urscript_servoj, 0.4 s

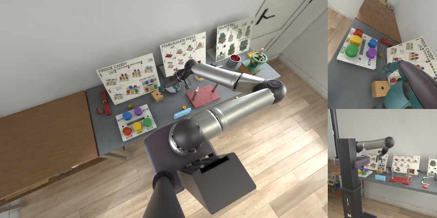R joints 88 81 77 115 -54 51 -60, 402 -87 211, 0 1 -100, 34 94 1, 88, tips 15 -5 124, 24 99 126, 6 99 125, -10 40 66, -21 39 60. Torso joints 880. Base. Camera -2 127 904, 39 -17 -90, -40 -92 0
servoj([1.5324, 1.4155, 1.3488, 2.0051, -0.9431, 0.8967, -1.0443])
rq_move(21)
set_thumb([0.015, -0.005, 0.124])
set_index([0.024, 0.099, 0.126])
set_middle([0.006, 0.099, 0.125])
set_ring([-0.010, 0.040, 0.066])
set_little([-0.021, 0.039, 0.060])
set_torso([0.880])
set_base([0.000, 0.000, 0.0000])

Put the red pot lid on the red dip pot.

servoj([1.7954, 1.3333, 1.2851, 1.9955, -0.9702, 0.7057, -0.8185])
set_index([0.024, 0.099, 0.125])
set_ring([-0.010, 0.041, 0.065])
set_torso([0.881])
set_base([0.000, 0.000, -0.0001])
